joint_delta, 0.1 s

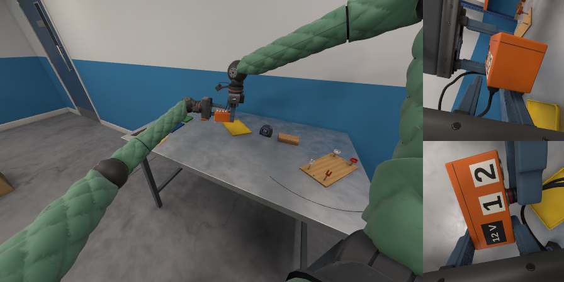R joints -31 137 24 107 126 -64 154, 730 -376 173, 0 3 -100, 85 -53 -1, 50. L joints 72 -3 -61 58 140 -76 17, 794 -357 179, -60 -79 -7, 2 7 -100, 34. Torso joints 498. Camera 146 -37 476, 77 -30 -56, -36 -93 0

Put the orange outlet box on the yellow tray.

R497498499490502497495490 L503507508490499487495500
